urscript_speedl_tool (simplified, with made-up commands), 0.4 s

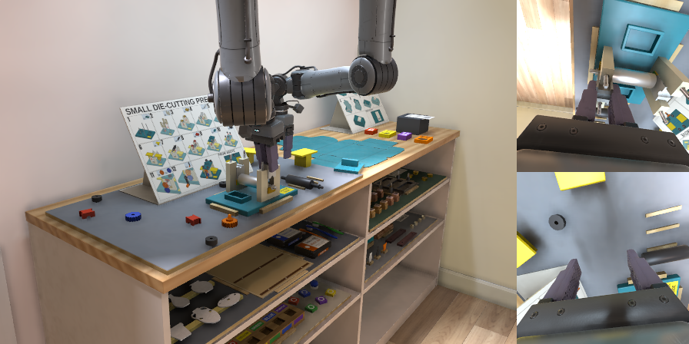R 60 378 1440, 0 100 0, 74 0 -67, 74. L 28 345 1179, 13 98 16, -77 0 64, 22. Base. Camera 1307, 0 30 96, 100 0 0

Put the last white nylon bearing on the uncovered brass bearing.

right: speedl(in_tool([0.000, 0.000, 0.000, 0.00, 0.00, 0.00]), a=5)
right: rq_move(54)
left: speedl(in_tool([0.012, 0.001, 0.054, 0.00, 0.00, 0.00]), a=5)
left: rq_move(254)
set_base([0.000, 0.000, 0.000])
